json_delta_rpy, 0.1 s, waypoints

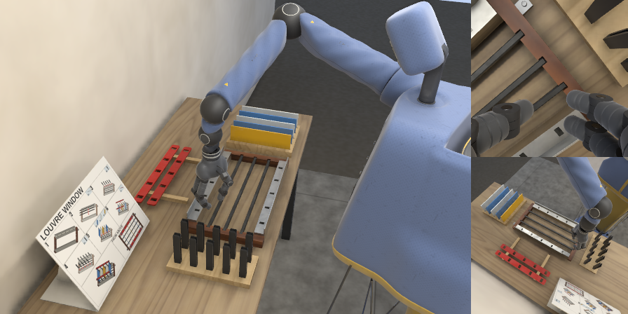R 630 134 145, -2 -3 -100, 34 94 -4, 34, tips 0 -29 177, 15 28 178, -15 27 178. Base. Camera -242 1155 1213, 51 -66 -55, -78 -62 3

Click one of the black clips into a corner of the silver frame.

{"arm": {"position": {"x": 1.4, "y": 76.6, "z": 23.1}, "rotation": {"roll": 1.2, "pitch": -1.0, "yaw": 17.5}, "thumb": {"thumb_x": 0.0, "thumb_y": 0.3, "thumb_z": -0.1}, "index": {"index_x": 0.0, "index_y": 0.1, "index_z": -0.1}, "middle": {"middle_x": 0.0, "middle_y": 0.1, "middle_z": -0.1}}, "base": {"forward": -0.3, "left": 0.4, "turn_left": 0.0}}
